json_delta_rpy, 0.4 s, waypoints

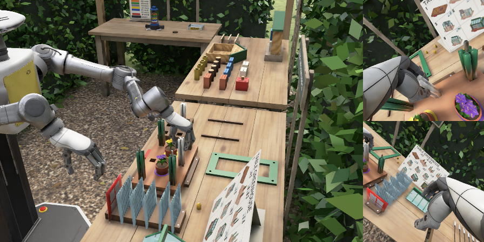R 562 -441 301, 0 0 -100, 100 1 0, 68, tips 12 9 134, 25 93 136, 6 93 136, -11 93 132. L 782 -10 128, 1 0 -100, -100 5 -1, 19, tips 15 -31 134, 26 -66 136, 7 -67 136, -11 -60 132. Base. Camera 976 -1226 926, -14 86 -48, 99 15 -1

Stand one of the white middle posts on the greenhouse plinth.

{"right": {"position": {"x": 0.4, "y": 0.3, "z": -0.1}, "thumb": {"thumb_x": -0.1, "thumb_y": 0.1, "thumb_z": 0.0}, "index": {"index_x": 0.0, "index_y": 0.1, "index_z": 0.0}, "middle": {"middle_x": 0.0, "middle_y": -0.1, "middle_z": 0.0}, "ring": {"ring_x": 0.0, "ring_y": -0.7, "ring_z": 0.0}}, "left": {"position": {"x": 0.3, "y": 0.5, "z": 0.0}, "rotation": {"roll": 0.1, "pitch": 0.1, "yaw": 0.5}, "grip": 0.22, "thumb": {"thumb_x": -0.2, "thumb_y": 1.3, "thumb_z": -0.2}, "index": {"index_x": 0.0, "index_y": -1.2, "index_z": -0.4}, "middle": {"middle_x": 0.0, "middle_y": -2.2, "middle_z": 0.1}, "ring": {"ring_x": 0.0, "ring_y": -2.4, "ring_z": 0.0}}, "base": {"forward": -0.1, "left": 0.0, "turn_left": 0.0}}
